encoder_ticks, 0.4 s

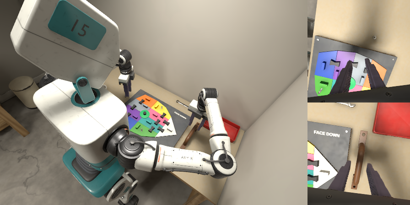R joints 81 60 -76 100 -94 97 36, 463 -327 107, -1 -1 -100, 7 -100 1, 44. L joints 104 38 -97 117 100 -85 16, 378 121 138, 0 -1 -100, 89 45 0, 36. Torso joints 390. Base. Camera -92 -421 882, 52 38 -76, 63 -78 5
2964,2728,1187,3186,982,3156,2453,44,3231,2476,940,3385,3191,1077,2228,36,390,0,0,2048

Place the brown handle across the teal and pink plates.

2964,2730,1188,3185,983,3153,2450,44,3242,2689,921,3429,3172,1039,2259,36,390,0,0,2048
